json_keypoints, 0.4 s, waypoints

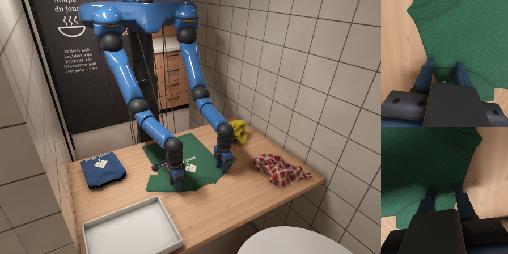R 632 -129 14, 0 0 -100, 100 0 0, 40. L 632 132 15, 0 0 -100, -100 0 0, 40. Base. Camera 1377 -459 829, -75 41 -52, 47 88 1
{"right": {"points": [631.8, -129.3, 134.5, 602.1, -128.9, 14.4, 662.0, -129.0, 14.5]}, "left": {"points": [631.7, 132.2, 134.5, 601.7, 131.7, 14.5, 662.0, 131.9, 14.6]}, "base": [0.0, 0.0, 0.000]}

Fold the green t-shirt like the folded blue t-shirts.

{"right": {"points": [631.2, -129.6, 131.1, 602.9, -129.2, 11.1, 659.8, -129.3, 11.1]}, "left": {"points": [631.2, 131.9, 131.1, 602.5, 131.4, 11.1, 659.8, 131.6, 11.1]}}
